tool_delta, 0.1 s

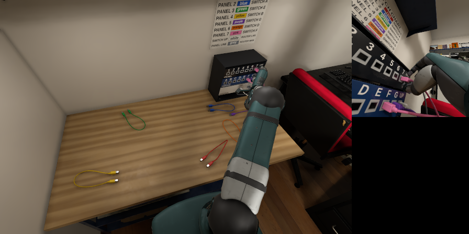R 470 542 826, 24 27 93, 37 -91 17, 15, tips 15 26 124, 15 68 126, 7 44 74. Base. Head -15 49. Camera 1562, 0 75 66, 100 0 0

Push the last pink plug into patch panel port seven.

R500499501482493483501t500499500i500500500m500500499 B500500500
